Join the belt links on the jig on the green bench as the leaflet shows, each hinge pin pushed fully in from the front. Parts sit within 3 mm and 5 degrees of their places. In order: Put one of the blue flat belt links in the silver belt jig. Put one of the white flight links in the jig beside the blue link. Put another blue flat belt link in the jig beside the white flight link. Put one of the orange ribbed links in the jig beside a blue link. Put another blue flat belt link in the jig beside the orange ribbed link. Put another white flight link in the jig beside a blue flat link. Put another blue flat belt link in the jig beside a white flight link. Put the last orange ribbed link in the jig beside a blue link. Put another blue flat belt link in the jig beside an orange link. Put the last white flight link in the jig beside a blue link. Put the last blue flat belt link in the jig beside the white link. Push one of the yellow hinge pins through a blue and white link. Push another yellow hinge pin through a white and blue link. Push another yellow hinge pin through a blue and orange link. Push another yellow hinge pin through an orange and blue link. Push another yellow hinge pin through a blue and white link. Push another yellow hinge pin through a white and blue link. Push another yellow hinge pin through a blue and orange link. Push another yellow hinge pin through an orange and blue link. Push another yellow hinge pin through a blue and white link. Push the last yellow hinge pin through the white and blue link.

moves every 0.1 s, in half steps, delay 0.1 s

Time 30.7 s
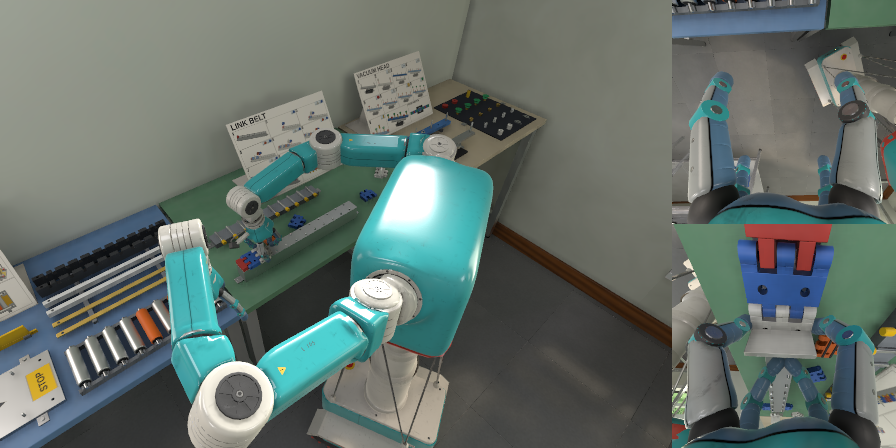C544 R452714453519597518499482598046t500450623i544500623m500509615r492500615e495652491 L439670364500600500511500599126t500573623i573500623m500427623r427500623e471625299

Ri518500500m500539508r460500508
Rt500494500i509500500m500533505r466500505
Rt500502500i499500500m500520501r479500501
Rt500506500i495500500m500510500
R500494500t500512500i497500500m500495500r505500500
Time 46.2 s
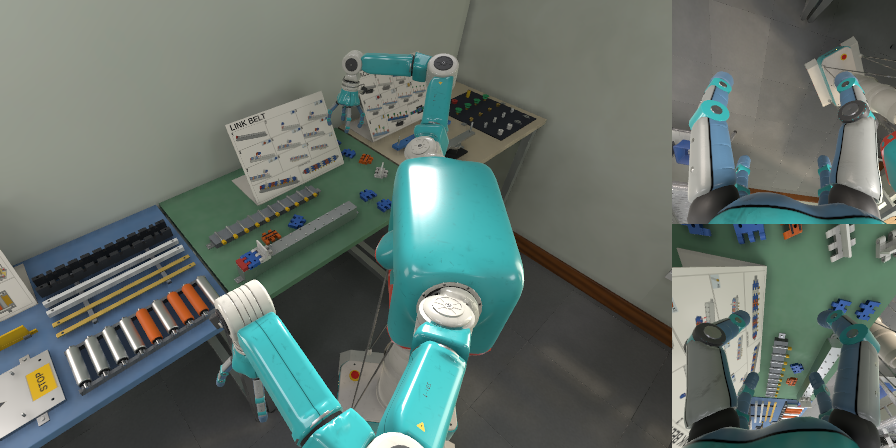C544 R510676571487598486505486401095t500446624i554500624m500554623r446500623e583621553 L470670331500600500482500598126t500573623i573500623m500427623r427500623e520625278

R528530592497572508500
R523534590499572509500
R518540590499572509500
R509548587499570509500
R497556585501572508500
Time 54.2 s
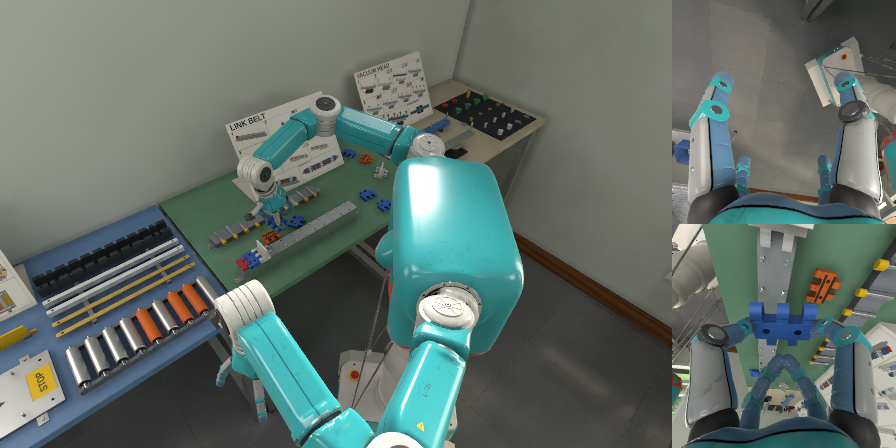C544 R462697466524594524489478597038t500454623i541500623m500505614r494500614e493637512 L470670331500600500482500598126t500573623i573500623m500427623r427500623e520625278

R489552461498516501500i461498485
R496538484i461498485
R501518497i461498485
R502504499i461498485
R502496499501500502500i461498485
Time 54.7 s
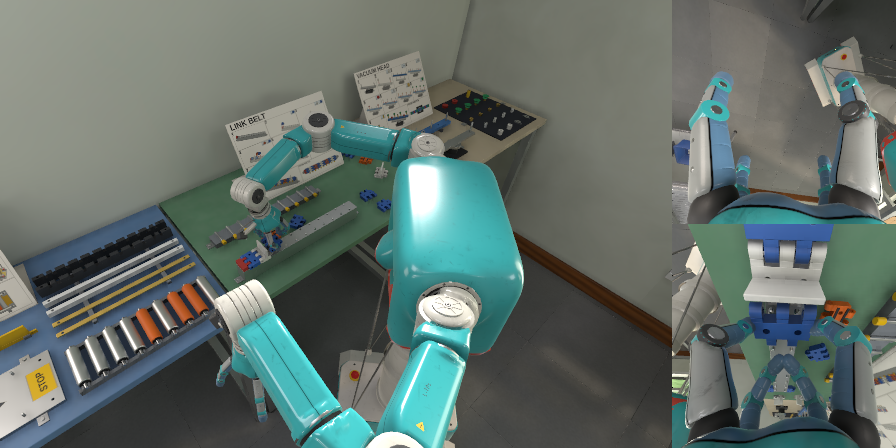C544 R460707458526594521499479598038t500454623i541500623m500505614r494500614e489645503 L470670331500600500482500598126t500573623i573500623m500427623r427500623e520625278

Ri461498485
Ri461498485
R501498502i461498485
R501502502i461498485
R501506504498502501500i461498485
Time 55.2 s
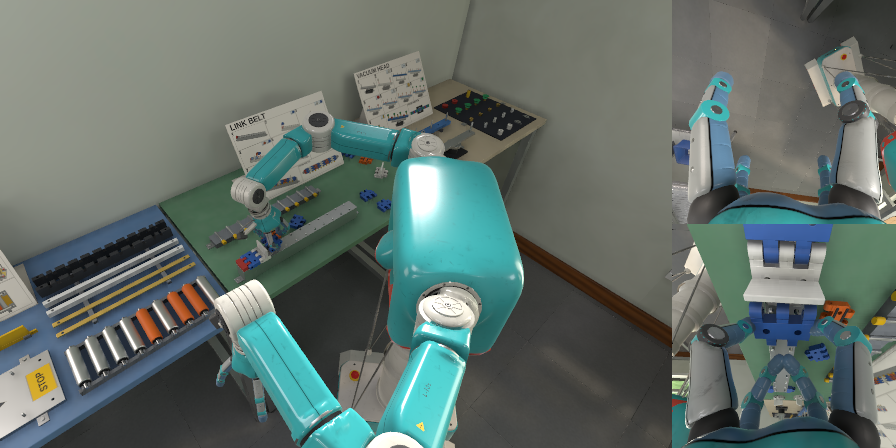C544 R460707458526594521499478598038t500454623i541500623m500505614r494500614e489645503 L470670331500600500482500598126t500573623i573500623m500427623r427500623e520625278

R503508503i461498485
R503508501i461498485
R502508499i461497485
R502510499i461497485
R502510499i461497485
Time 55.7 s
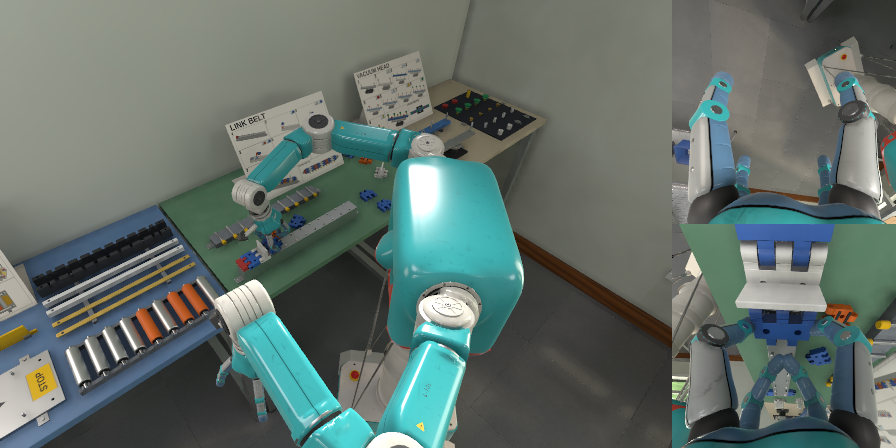C544 R460710459526595520500479598038t500454623i541500623m500505614r494500614e489647504 L470670331500600500482500598126t500573623i573500623m500427623r427500623e520625278

R502508499i461497485
R502508499i461497485
R503508501i461497485
Ri461497485
Ri461497485
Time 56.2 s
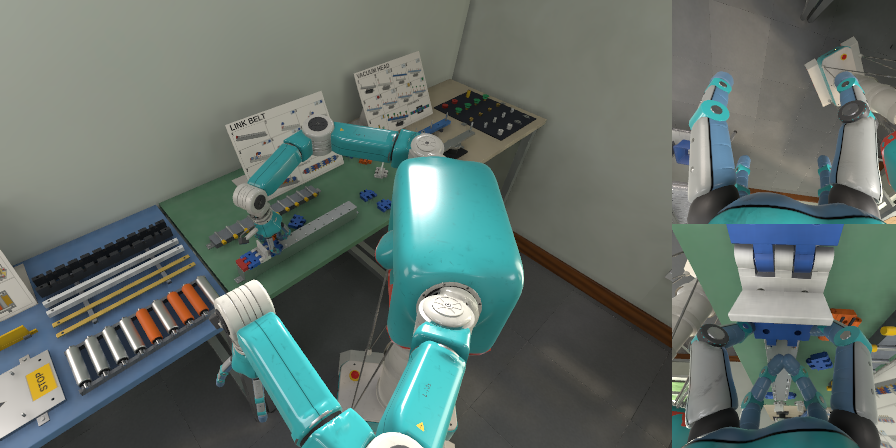C544 R460713459526595520500479598038t500454623i541500623m500505614r494500614e489649503 L470670331500600500482500598126t500573623i573500623m500427623r427500623e520625278

Ri461497485
Ri461497485
Rt500524495i468498490m500492495r508500495
Rt500509499i487499498m500497498r503500498
R500496500t500499500i501500500m500501500r499500500
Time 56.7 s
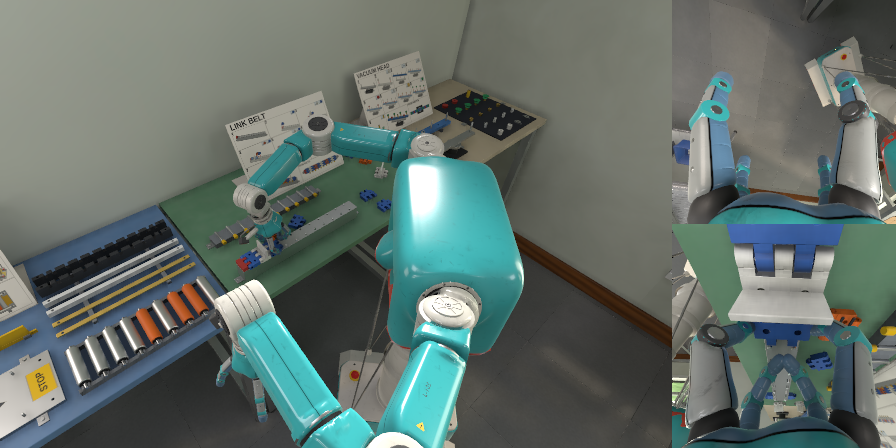C544 R460713459525595520500479598038t500454623i541500623m500505614r494500614e489649504 L470670331500600500482500598126t500573623i573500623m500427623r427500623e520625278

Rt500498500i502500500m500502500r498500500
Rt500498500i503500500m500503500r498500500
Rt500497500i503500500m500503500r497500500
Rt500490500i511500500m500523506r477500506
R502498499t500482500i518500500m500540509r460500509
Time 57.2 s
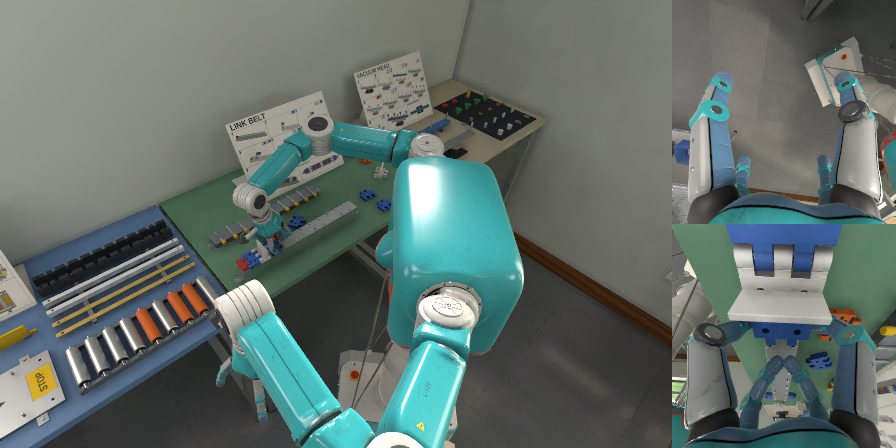C544 R460713459526595520500479598047t500449623i545500623m500510614r490500615e489649504 L470670331500600500482500598126t500573623i573500623m500427623r427500623e520625278

Rt500488500i513500500m500539508r461500507
Rt500498500i504500500m500528503r473500503
Rt500506500i496500500m500514500r486500500
Rt500507500m500507500
R503488501t500507500m500504500
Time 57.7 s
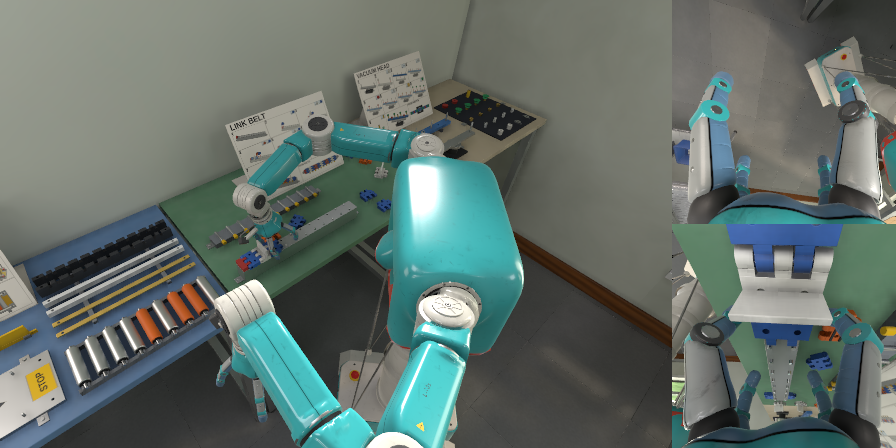C544 R460713459526595520500479598099t500440623i557500623m500552623r448500624e489649503 L470670331500600500482500598126t500573623i573500623m500427623r427500623e520625278

R501474502i499500500
R496466506500484500500r499500500
R491470514504462499500e499474496
R485476523506444498500
R483484528506434498500
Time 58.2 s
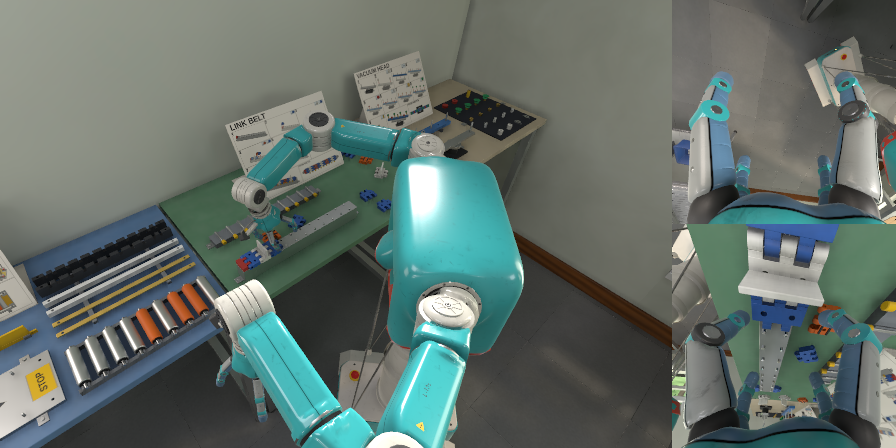C544 R458707461522594526482478596096t500445623i555500623m500554623r446500624e489645503 L470670331500600500482500598126t500573623i573500623m500427623r427500623e520625278

R480490532506430498500
R480492532506428500500
R480494532505426502500
R480498532505428502500
R481506533505428502500e513488533
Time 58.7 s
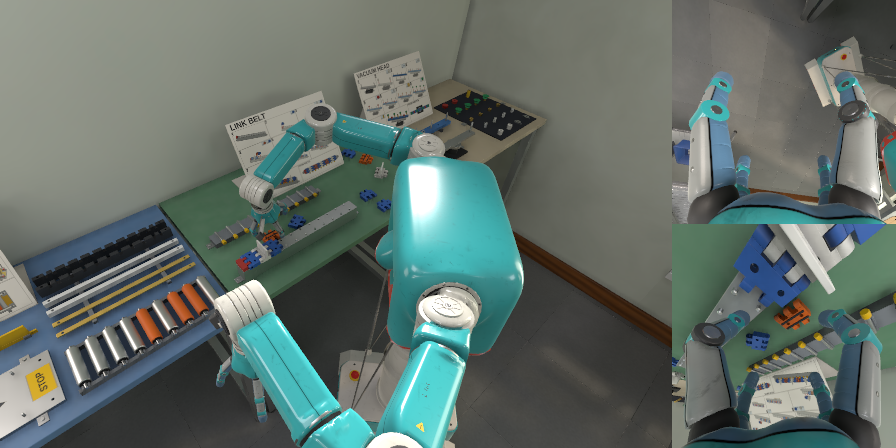C544 R452706470500592539427474563096t500445623i555500623m500554623r446500624e491641506 L470670331500600500482500598126t500573623i573500623m500427623r427500623e520625278

R481514533505426502500e515492537
R482522531504430505500e519496542
R486534529504438505500
R489534522503456503500
R494526511501476502500
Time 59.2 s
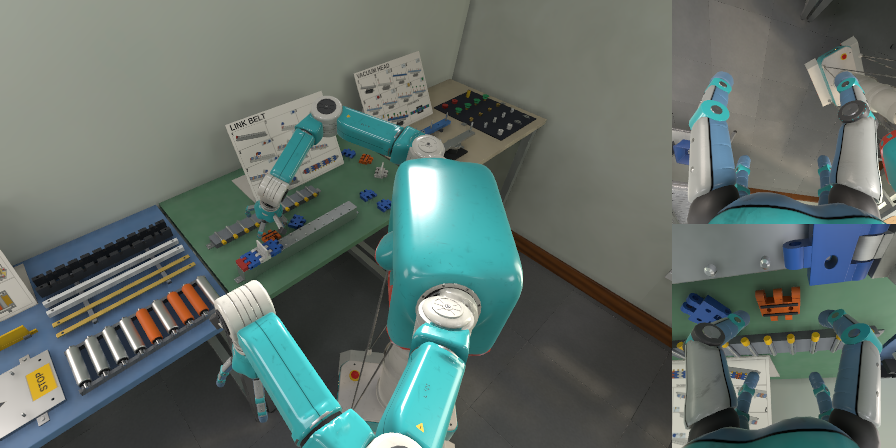C544 R447712478474590535405469509096t500445623i555500623m500554623r446500624e495640516 L470670331500600500482500598126t500573623i573500623m500427623r427500623e520626278

R499518503500490500500
hold
hold
R503498501
R501506504
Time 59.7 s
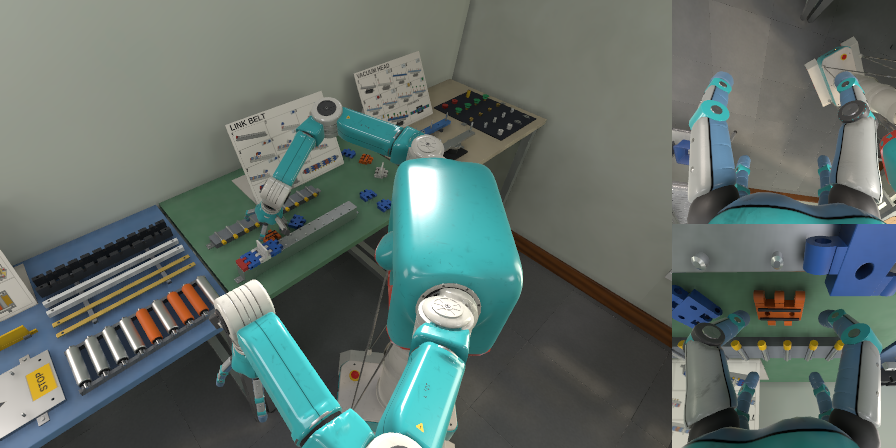C544 R446716479472590533405469501096t500445623i555500623m500554623r446500624e495642518 L470670331500600500482500598126t500573623i573500623m500427623r427500623e520626278

R503514507500502500500
R504526509500504500500
R502534510t500504500i496500500m500497500r503500500
R500528506t500512500i488500500m500489500r511500500
R501516502i488500500
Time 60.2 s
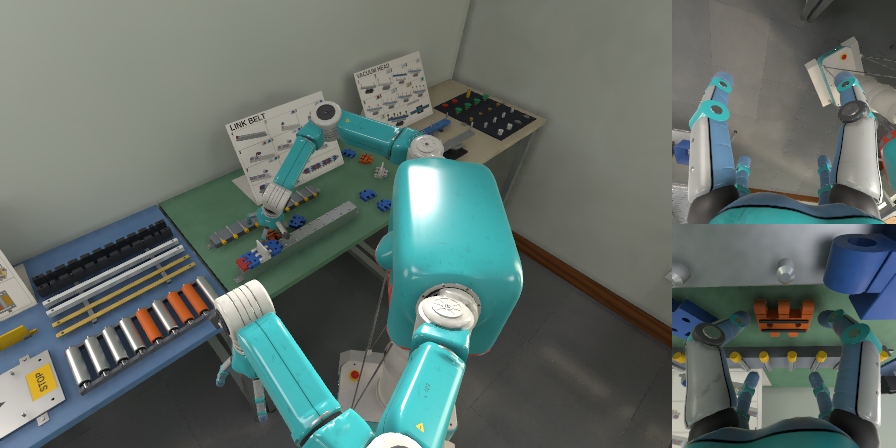C544 R446722481472590534405469503093t500447623i553500623m500553623r447500624e495646519 L470670331500600500482500598126t500573623i573500623m500427623r427500623e520626278

R502506499t500508500i488500500m500489500r511500500
Rt500493500i501500500m500488500r511500500
Rm500488500r512500500
Rm500488500r512500500
R502498499t500501500i498500500m500497500r503500500
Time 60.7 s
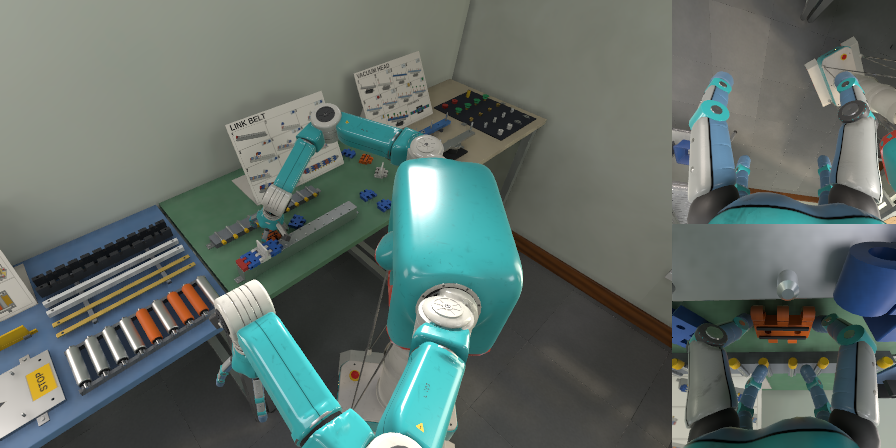C544 R446724481472590534405469503074t500449624i547500623m500536624r464500624e495647519 L470670331500600500482500598126t500573623i573500623m500427623r427500623e520626278

Rt500516499i480500497m500485495r515500495
Rt500505500i497500500m500496500r504500500
Ri497500500m500497500r503500500
Rt500513498i481500496m500487495r514500495
Rt500526495i464500489m500472485r529500485
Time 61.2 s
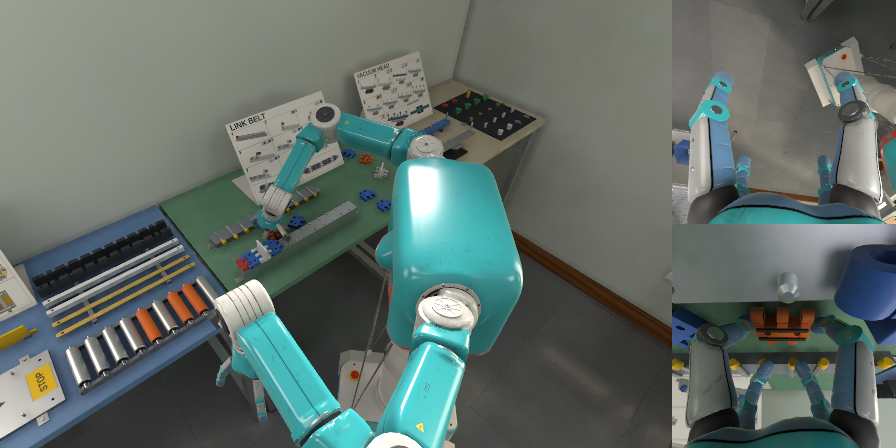C544 R446724481472590534405469503062t500452623i544500623m500527623r473500623e495648519 L470670331500600500482500598126t500573623i573500623m500427623r427500623e520626278

R500494500t500532491i458500483m500467479r533500479
R500482500i461500484m500479486r521500486
R502466499500504500500m500490495r508500495
R509444494500516500500m500491496r508500496
R516430487500530500500t500530492
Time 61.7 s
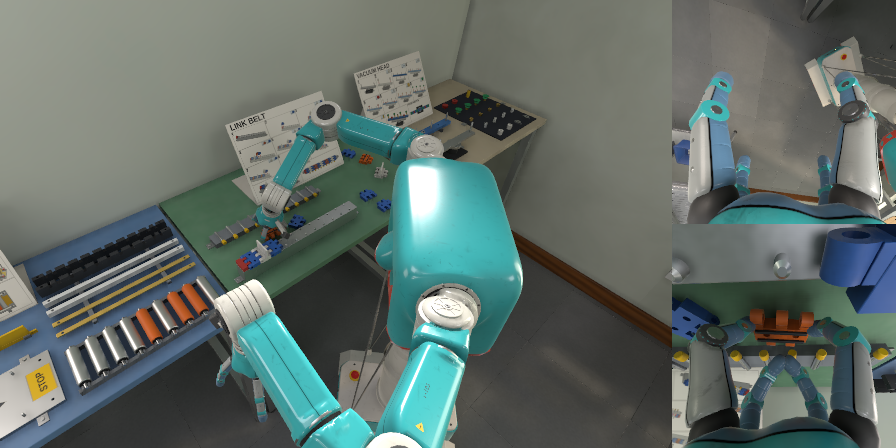C544 R446720481473590534405469506040t500453623i540500623m500506613r495500613e495646519 L470670331500600500482500598126t500573623i573500623m500427623r427500623e520626278

R522432479500548500500e487468468
R528448474500564500500m500490493r509500494e484474459
R531464470500570500500
R531480470502570499500
R531486470502572499500
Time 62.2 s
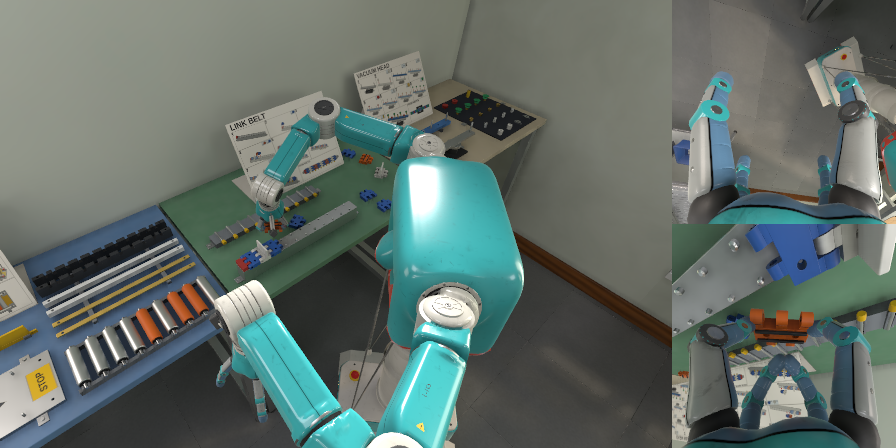C544 R453706475493590543420469552040t500453623i540500623m500506614r495500614e493639512 L470670331500600500482500598126t500573623i573500623m500427623r427500623e520625278

R532492472502572499500
R532498472500570500500e492502475
R530498473500570500500e496488478
R530496473500568500500i462499484e495494483
R529498476500566500500i462499484e498504494
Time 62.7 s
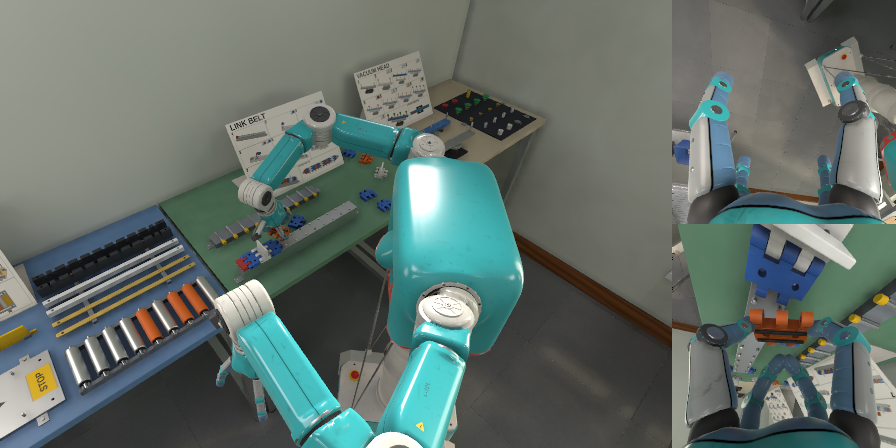C544 R462705467522590539468469590040t500453623i540500623m500506614r495500614e490640504 L470670331500600500482500598126t500573623i573500623m500427623r427500623e520626278

R521502483500550500500i462499484
R513502490500530500500i462498484
R509500494500514500500i462498484
Ri462498484
Ri462498484
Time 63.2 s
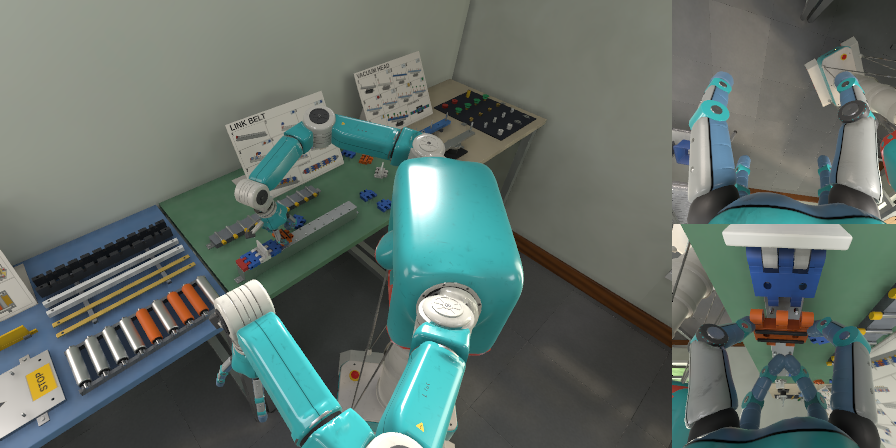C544 R466706463533590530499469595040t500453623i540500623m500506614r495500614e490641503 L470670331500600500482500598126t500573623i573500623m500427623r427500623e520626278

Ri462498484
Ri462498484
R498502501499498498500i462498484
R496506501499496496500i462498484
R496508501498496494500i462498484
R498508501i462498484
R500508500i462497484
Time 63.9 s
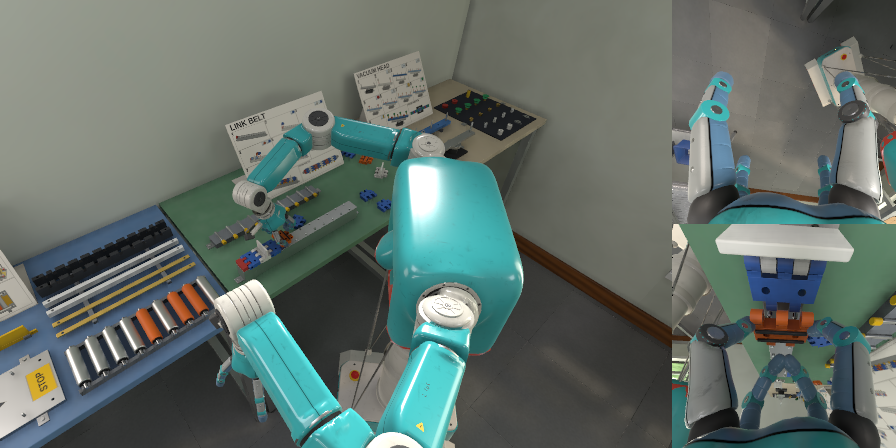C544 R465708464535589529495470595040t500453623i540500623m500506614r495500614e489643502 L470670331500600500482500598126t500573623i573500623m500427623r427500623e520626278

R500508500500498500500i462497484
R502508499i462497484
R502508499500500500500i462497484
R502510499i462497484
R502510499i462497484
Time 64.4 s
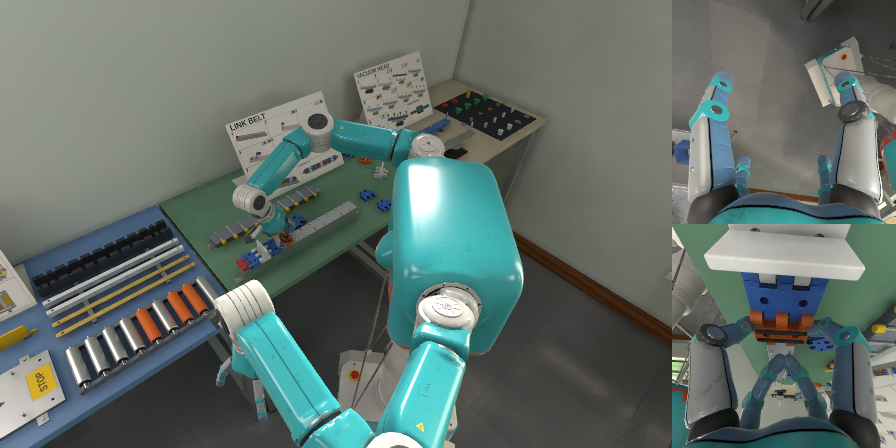C544 R465711464535589530495470595040t500453623i540500623m500506614r495500614e489645502 L470670331500600500482500598126t500573623i573500623m500427623r427500623e520626278

Ri462497484
Ri462497484
Ri462497484
Ri462496484
Rt500526494i467498488m500491494r508500494
Rt500511499i485498497m500496498r503500498
Rt500499500i501500500m500501500r499500500
Rt500498500i502500500m500502500r498500500
Rt500498500i502500500m500503500r498500500
R500498500t500497500i503500500m500503500r497500500
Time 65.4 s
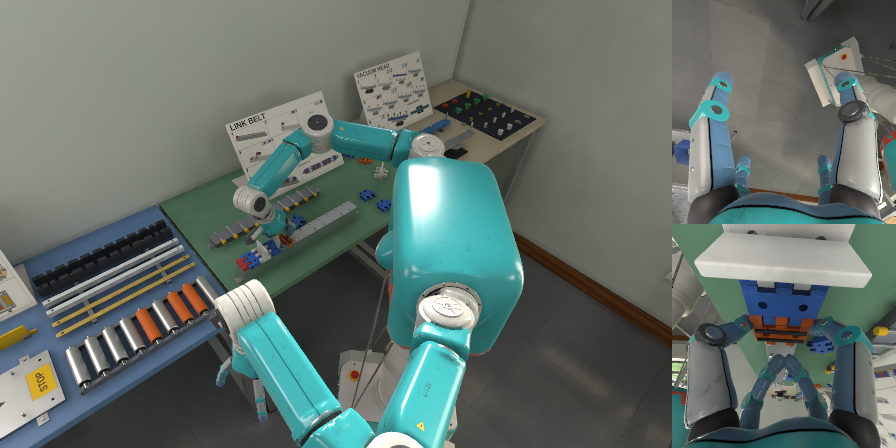C544 R465712464535589530495470595045t500450623i542500623m500509615r493500614e489646502 L470670331500600500482500598126t500573623i573500623m500427623r427500623e520626278

Rt500491500i510500500m500521506r479500506
Rt500486500i518500500m500538508r461500509
R502496499t500488500i513500500m500538507r460500508
Rt500496500i504500500m500528503r471500503
Rt500503500m500515500r484500500
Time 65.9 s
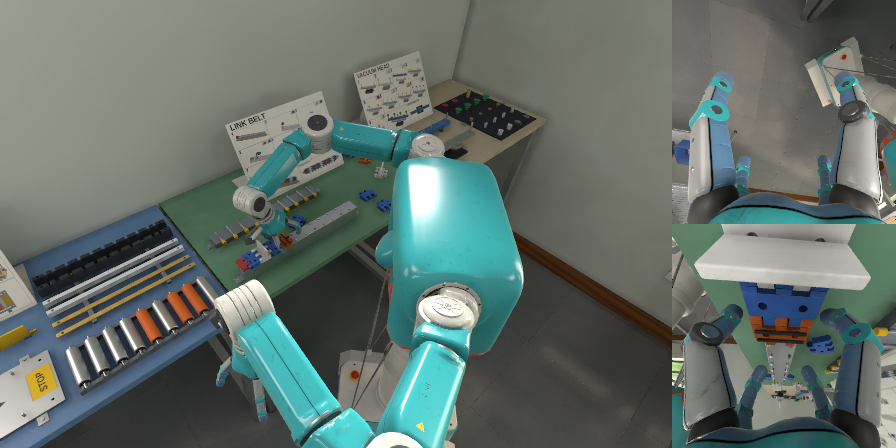C544 R465712464535589530495470595094t500436623i558500623m500543623r457500624e489646502 L470670331500600500482500598126t500573623i573500623m500427623r427500623e520626278

Rt500507500
R502490499t500507500m500504500
R502476499t500505500i499500500r498500500
R500462506500488500500
R501454519502466499500
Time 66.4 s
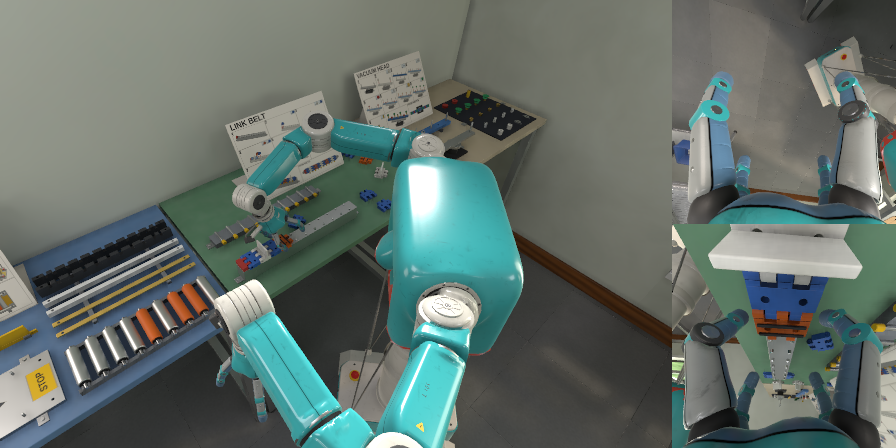C544 R465709463535589530494470595097t500444623i555500623m500554623r446500623e489645502 L470670331500600500482500598126t500573623i573500623m500427623r427500623e520626278

R501458530503446501500e511444511
R504472537503434501500e513444516
R503484540503430501500e515462526
R504494542502428499500
R502496542501426502500
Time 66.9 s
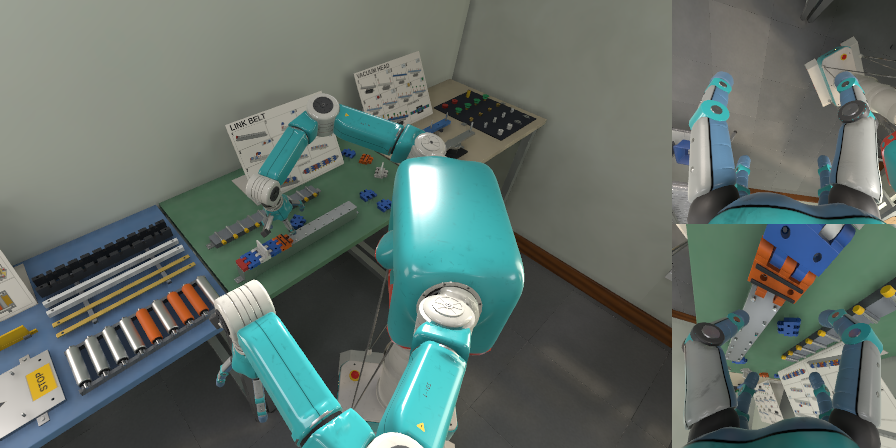C544 R465702473514588545446468578096t500445623i555500623m500554623r446500623e492634506 L470670331500600500482500598126t500573623i573500623m500427623r427500623e520625278

R502496542501426502500
R502496542503428501500
R502500542503428501500
R502504542501428502500
R502508544501428502500
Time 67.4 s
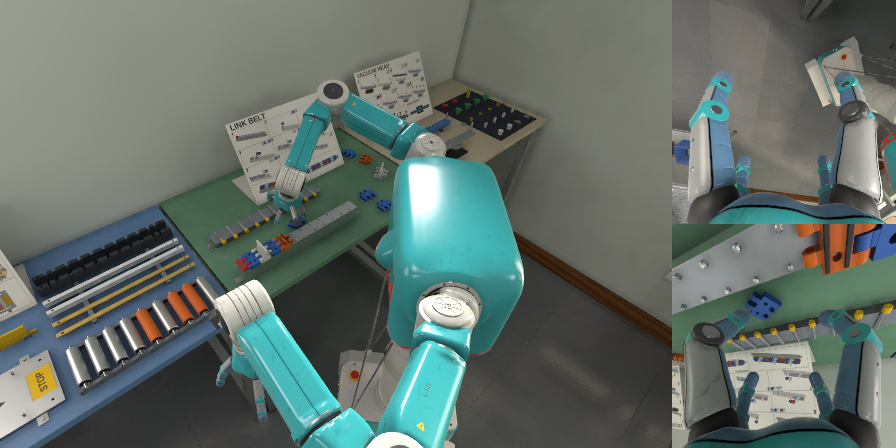C544 R464702484481587544409467525096t500445623i555500623m500554623r446500623e499630520 L470670331500600500482500598126t500573623i573500623m500427623r427500623e520625278

R503514546501426502500
R503520546501426502500
R502530544501432502500
R502542538501440502500
R503544529501456502500
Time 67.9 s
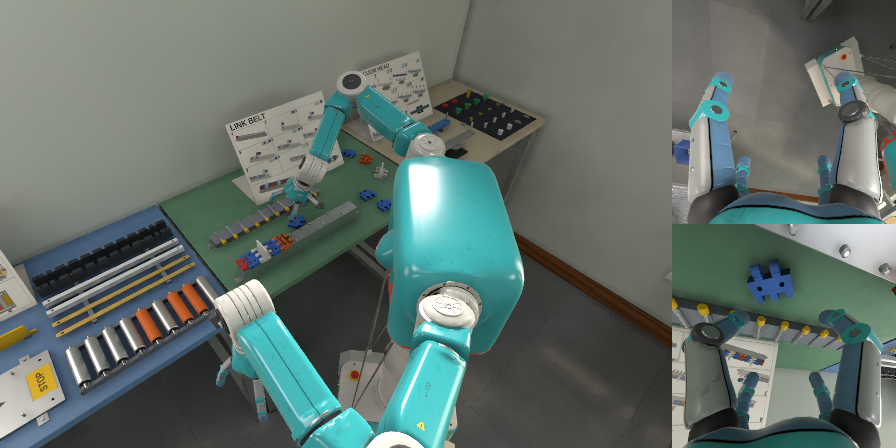C544 R464709495456587523413465465096t500445623i555500623m500554623r446500623e514631539 L470670331500600500482500598126t500573623i573500623m500427623r427500623e520625278

R503534514500476500500
R501520504500490500500
hold
hold
hold
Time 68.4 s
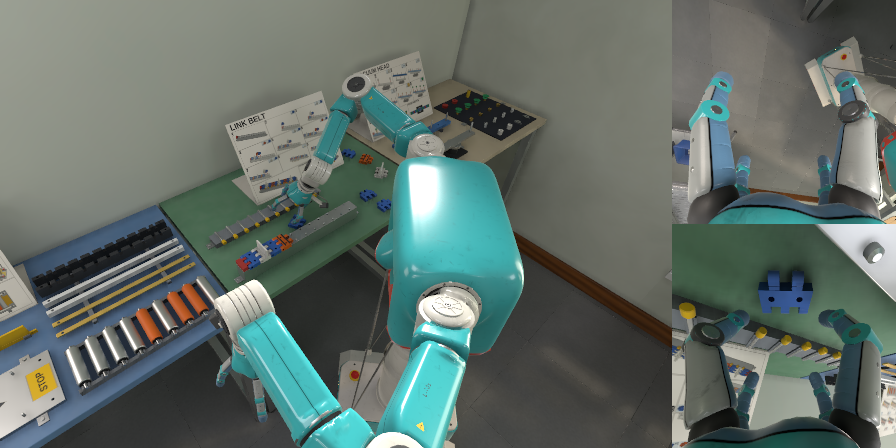C544 R464716498452587515420465451096t500445623i555500623m500554623r446500623e519635545 L470670331500600500482500598126t500573623i573500623m500427623r427500623e520625278

R500506500
R499518498
R501528497
R502532499t500504500i495500500m500496500r504500500
R500528500t500512500i488500500m500488500r511500500
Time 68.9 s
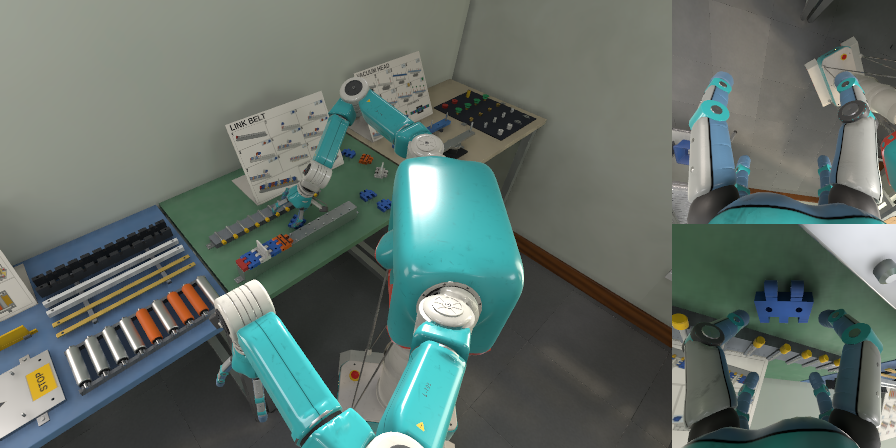C544 R464720497453587515420465451096t500445623i555500623m500554623r446500623e518638544 L470670331500600500482500598126t500573623i573500623m500427623r427500623e520625278

R502518499i488500500r511500500
R502506499t500509500i488500500m500488500r511500500
Rt500493500i501500500m500488500r512500500
Rm500488500r512500500
Rm500488500r512500500
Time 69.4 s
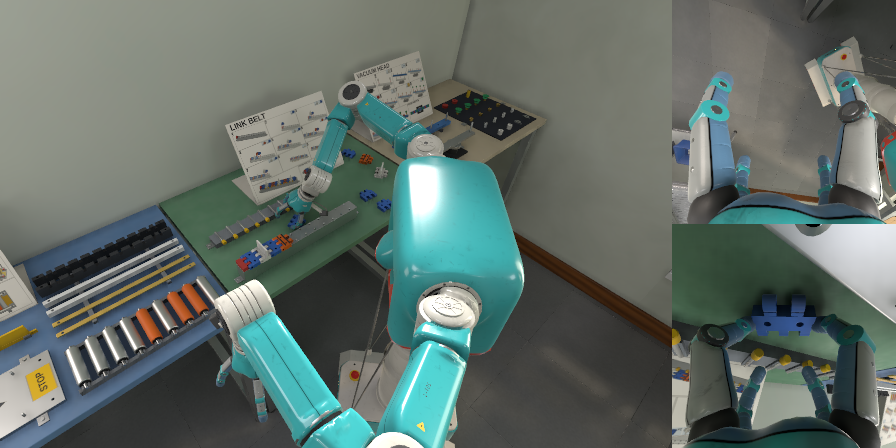C544 R464724497452587515420465451074t500451623i546500623m500538623r461500623e516641544 L470670331500600500482500598126t500573623i573500623m500427623r427500623e520625278

Rt500506500i492500500m500494499r506500499
Rt500521498i473500495m500480493r520500493
Rt500504500i497500500m500497500r504500500
Rt500507499i490500499m500492498r509500498
Rt500519497i475500494m500484493r516500493
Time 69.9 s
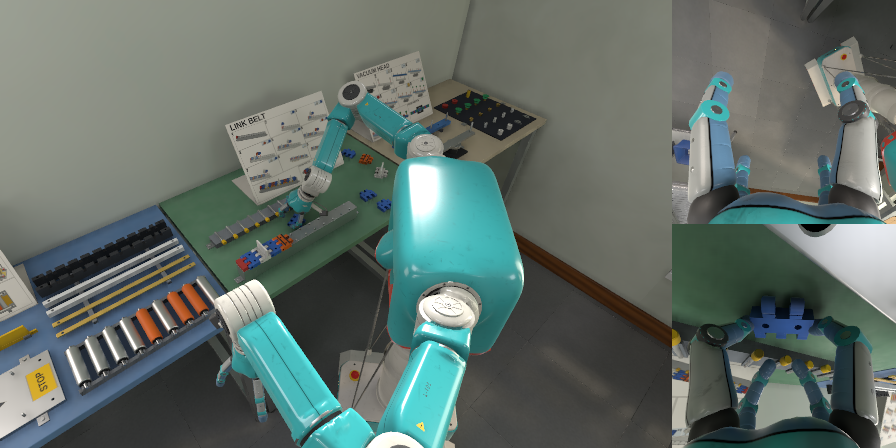C544 R464724497453587515420465451058t500452623i543500623m500523621r477500621e516641544 L470670331500600500482500598126t500573623i573500623m500427623r427500623e520625278

Rt500531492i459500484m500470481r530500481
R502496499t500531492i460500483
R502484499m500486492r513500492
R502468499i463500484m500491495r509500495e507478502
R501446491500492500500i463500485e511462500
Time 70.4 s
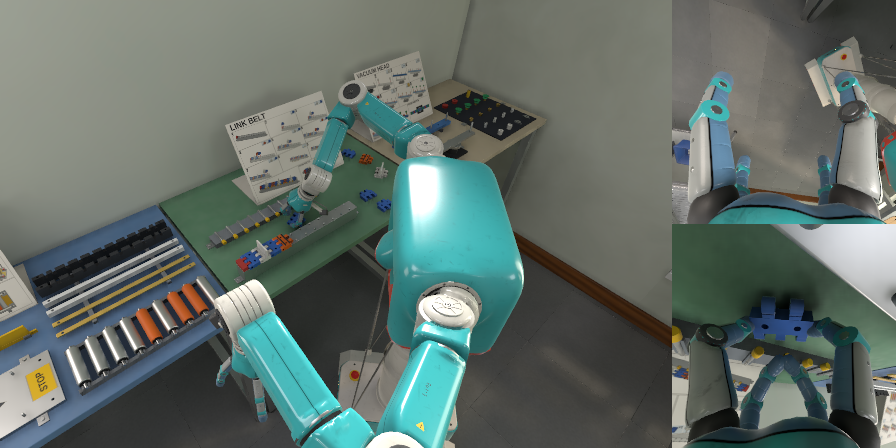C544 R464722497453587515420465451039t500453623i539500623m500505613r494500613e517640544 L470670331500600500482500598126t500573623i573500623m500427623r427500623e520625278

R503430480500480500500
R505428459500462500500
R509440442501446497500
R510458434501436497500
R509476430501432497500
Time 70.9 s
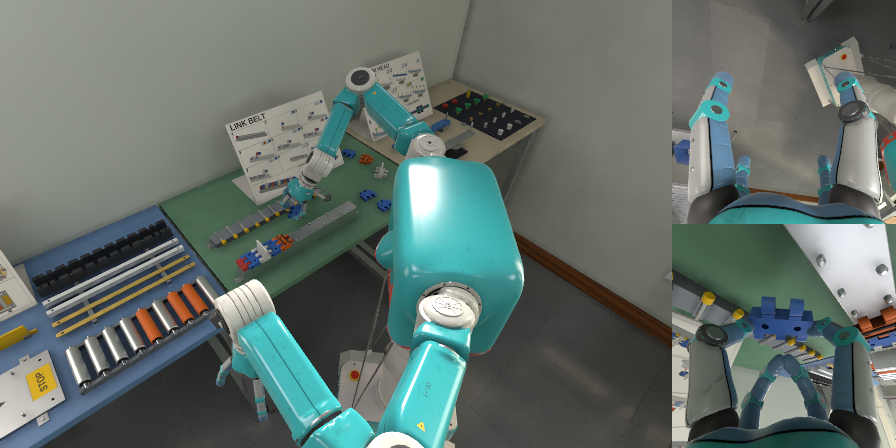C544 R465707487451587500439465428039t500453623i539500623m500505613r494500613e521630545 L470670331500600500482500598126t500573623i573500623m500427623r427500623e520625278

R509490430502432499500e488486485
R509494430500434500500
R508498432500438500500i463499485
R507498441502444499500i463499485
R505500459502460499500i463498485
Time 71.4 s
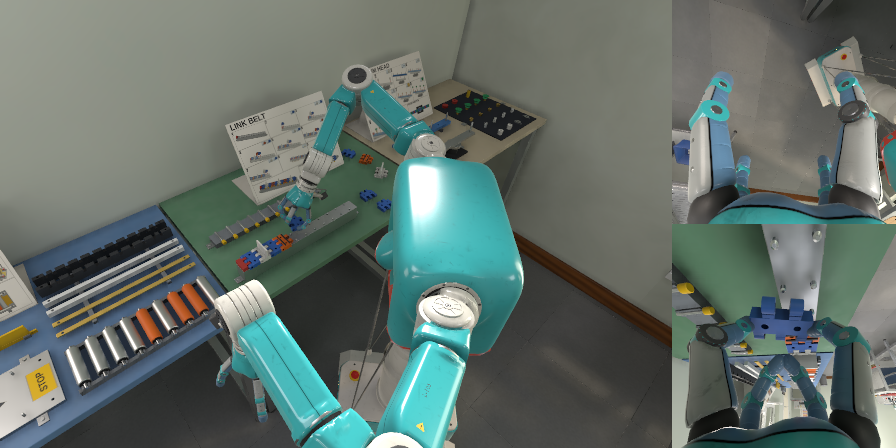C544 R467705468460587473490466406039t500453623i539500623m500505613r494500613e518627541 L470670331500600500482500598126t500573623i573500623m500427623r427500623e520626278

R505502474500476500500i463498485
R504502490i463498485
R504500499500496500500i463498485
Ri463498485
Ri463498485
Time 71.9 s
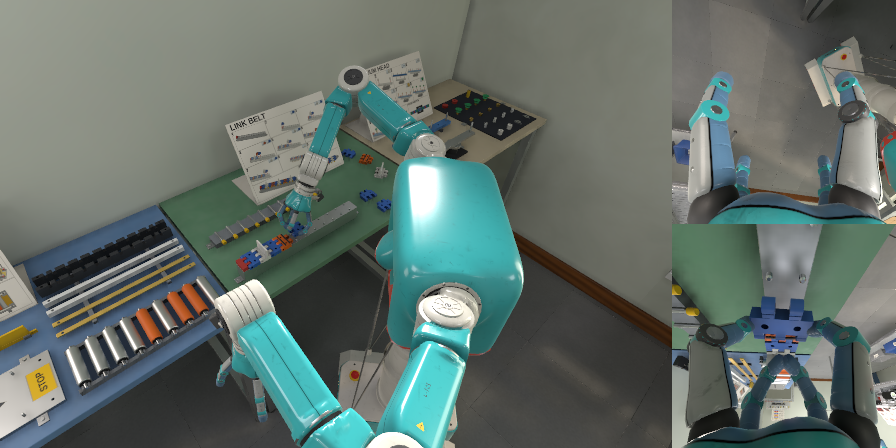C544 R468705463464587467505466406039t500453623i539500623m500505613r494500613e515626538 L470670331500600500482500598126t500573623i573500623m500427623r427500623e520626278

R500498500i463498485
R499500496502500499500i463498485
R497504493i463498485
R497504493504500499500i463497485
R497504493504500499500i463497485
R497504493504500499500i463497485
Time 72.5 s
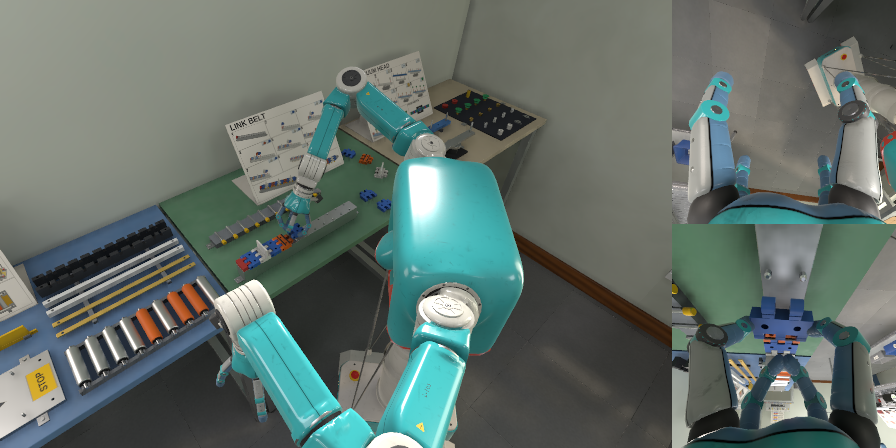C544 R467707462465588468505468405039t500453623i539500623m500505613r494500613e513627537 L470670331500600500482500598126t500573623i573500623m500427623r427500623e520626278

R498506494i463497485
R500508494502498499500i463497485
R500508496502498499500i463497485
R499508498502500499500i463497485
R500508500i463497485
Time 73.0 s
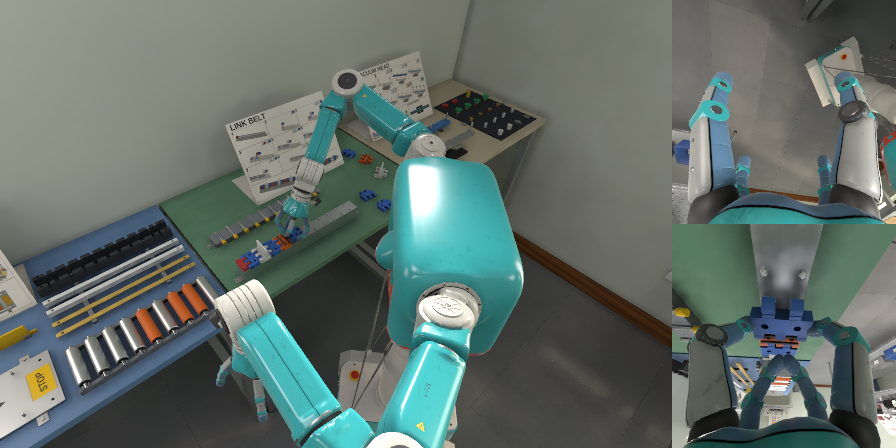C544 R466709461466589470506470405039t500453623i539500623m500505613r494500613e510628534 L470670331500600500482500598126t500573623i573500623m500427623r427500623e520626278

R502508499i463496485
R502510499i463496485
R502508499i463496485
R502504499i463496485
Ri463496485
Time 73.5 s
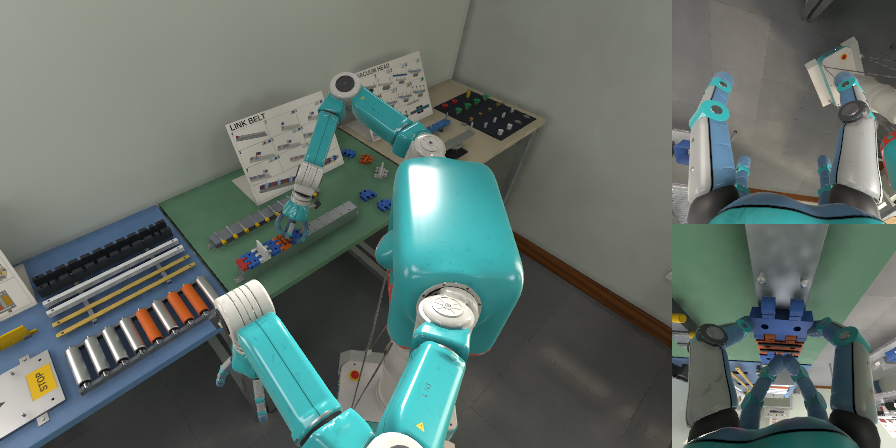C544 R466712461467590471505471405039t500453623i539500623m500505613r494500613e509630534 L470670331500600500482500598126t500573623i573500623m500427623r427500623e520626278

Ri463496485
Ri463496485
Rt500525495i469498489m500493495r508500495
Rt500510499i487498498m500497498r503500498
R502496499t500499500i501500500m500501500r499500500
Rt500498500i502500500m500502500r498500500
Rt500498500i503500500m500503500r498500500
Rt500497500i503500500m500503500r497500500
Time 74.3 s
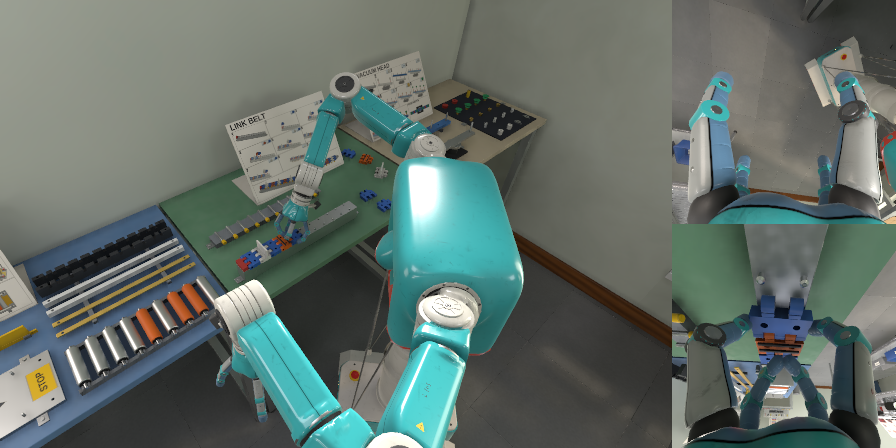C544 R466712461467590470506471405045t500449623i542500623m500508614r492500614e509630534 L470670331500600500482500598126t500573623i573500623m500427623r427500623e520626278

Rt500490500i511500500m500523506r477500506
Rt500484500i518500500m500540510r460500509
Rt500489500i513500500m500539508r462500508
Rt500498500i504500500m500528503r473500503
Rt500506500m500514500r486500500
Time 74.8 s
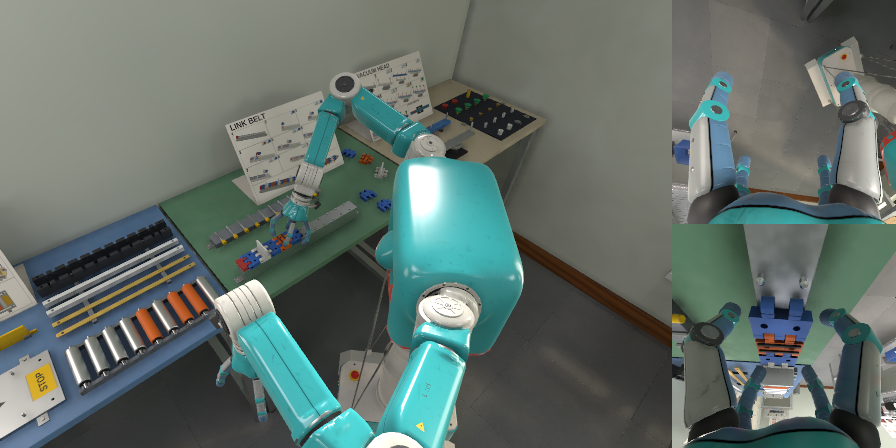C544 R466712461467590471505471405096t500435623i557500623m500544624r456500624e509630534 L470670331500600500482500598126t500573623i573500623m500427623r427500623e520626278

Rt500507500m500507500
R501490502t500507500r496500500
R501476502t500505500
R504468509500510500500e512478502
R507472523500530500500e516480509
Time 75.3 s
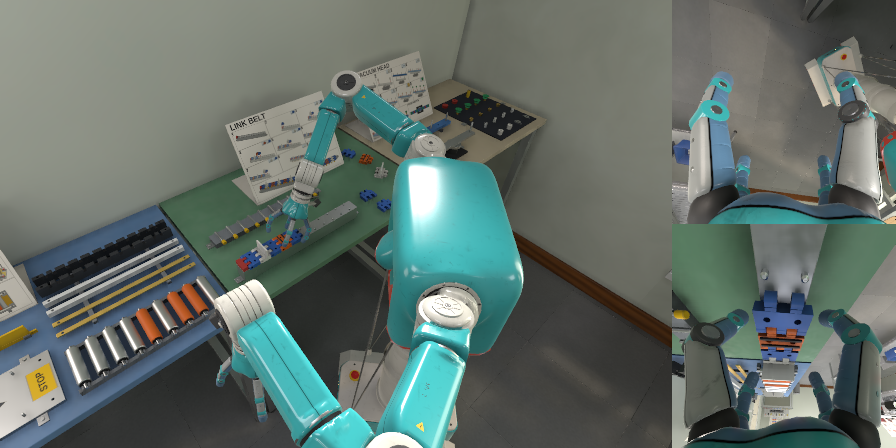C544 R466709461466589471505470405096t500444623i555500623m500554624r446500623e510628534 L470670331500600500482500598126t500573623i573500623m500427623r427500623e520626278

R508478542502548499500
R511484554501562497500
R513486559499570498500
R515490561499572498500
R516492562501572497500e513496510
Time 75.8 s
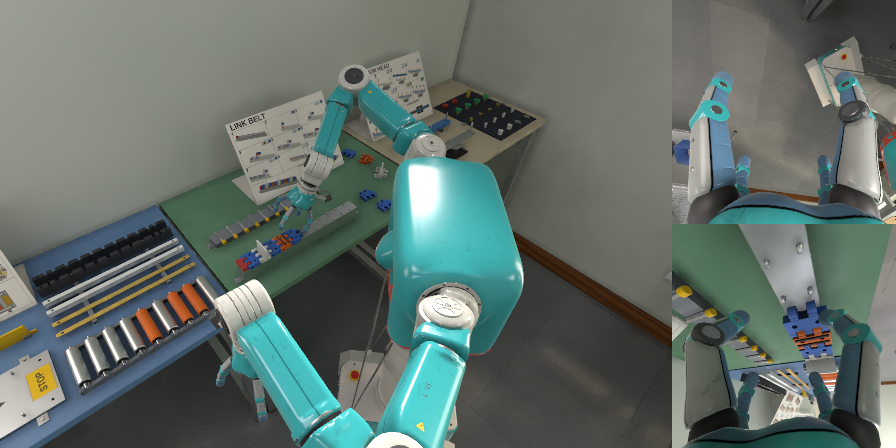C544 R469705474458590491457471415096t500445623i555500623m500554624r446500623e515626538 L470670331500600500482500598126t500573623i573500623m500427623r427500623e520626278

R519496564501572497500e510496509
R521496565499572498500e515494511
R524498566497572497500
R525496570499572496500
R529496573499572498500
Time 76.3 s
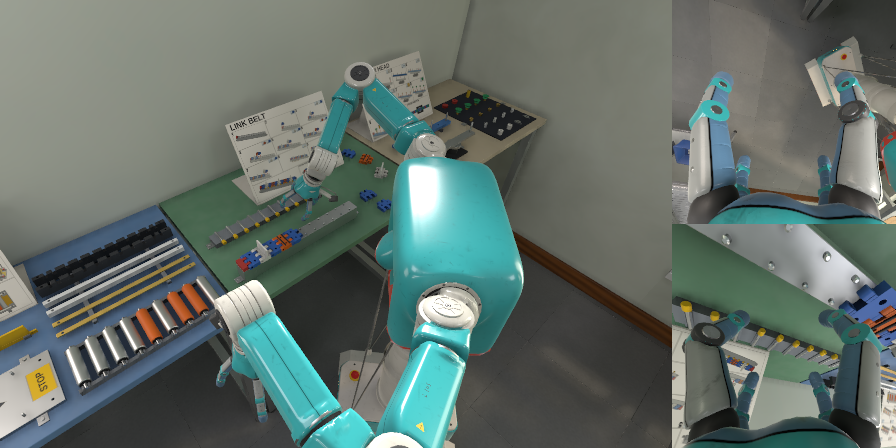C544 R474705492464592517412473460096t500445623i555500623m500554624r446500623e519625541 L470670331500600500482500598126t500573623i573500623m500427623r427500623e520626278

R535498577499572498500
R539498581497572499500
R544496584497570499500e550494528
R550496588497570499500
R554496588500572500500
